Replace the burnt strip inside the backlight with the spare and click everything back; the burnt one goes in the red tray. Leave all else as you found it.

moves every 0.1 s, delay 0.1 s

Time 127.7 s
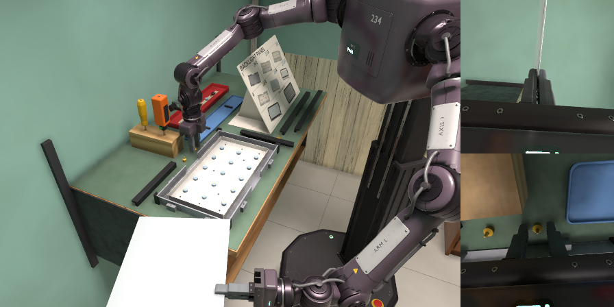C536 R468682512500600500544500590026e520576552 L493666357400500505500400500001e602604368

hold
hold
R501499501500500500474
hold
hold
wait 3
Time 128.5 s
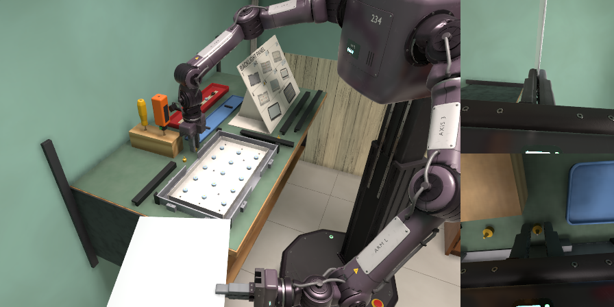C536 R468682512500600500544500590013e520576552 L493666357400500505500400500001e602604368

hold
hold
R502489501
R502479500
R502474499500499501500
R504474495500498500500e497486501
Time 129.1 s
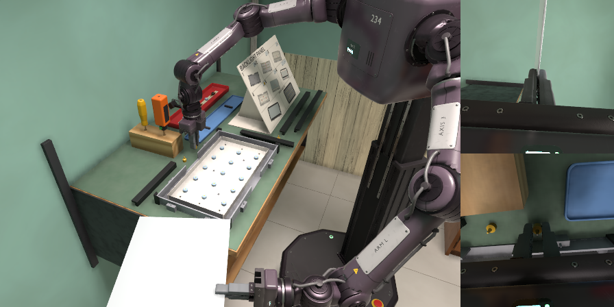C536 R468679512500600500544500590013e520574554 L493666357400500505500400500001e602604368

R507477485500495500500
R511483474500490500500
R515489464500486500500
R517493457500485500500
R519496454500484500500
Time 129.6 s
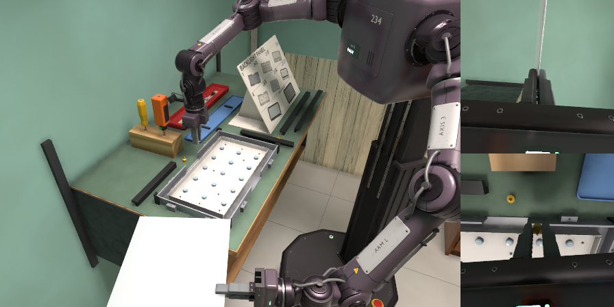C536 R471667504499600500533500594013e518569552 L493666357400500505500400500001e602604368

R520498453500483500500e492498465
R520499453500483500500e494499463
R519499454500483500500e496502461
R519500454500483500500e499503461
R518501454499483500500e500503458
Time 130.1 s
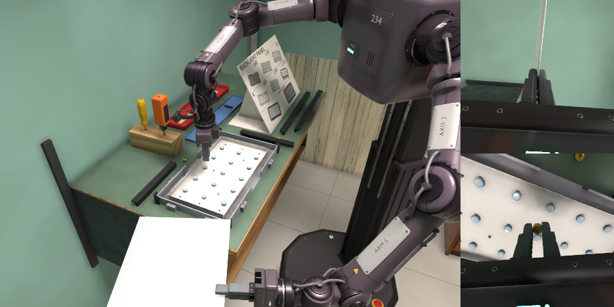C536 R482666475500600500499500600013e515569535 L493666357400500505500400500001e602604368

R518504459499484500500
R516507464500486500500
R512513473500490500500
R508517482499493501500
R505518492499496501500
